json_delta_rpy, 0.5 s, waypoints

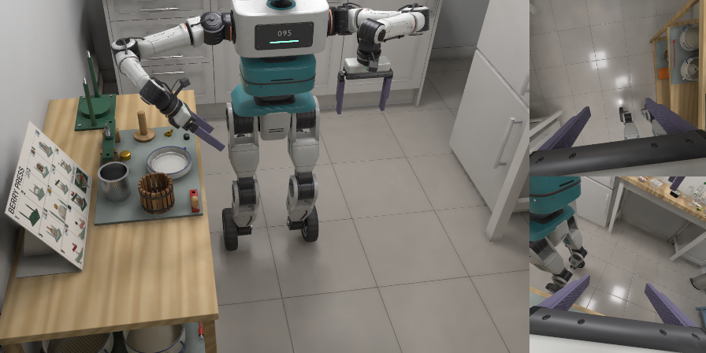R 423 -274 213, 1 69 -72, 96 18 19, 128. L 492 181 335, 0 0 -100, 0 -100 0, 128. Base. Camera 1923 -364 1354, -74 13 -66, 16 99 1

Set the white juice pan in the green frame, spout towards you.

{"right": {"position": {"x": -40.0, "y": -124.9, "z": -39.0}, "rotation": {"roll": -12.0, "pitch": 10.3, "yaw": -30.3}}, "left": {"position": {"x": 0.0, "y": 0.2, "z": -0.1}}, "base": {"forward": 0.1, "left": 0.0, "turn_left": 0.0}}
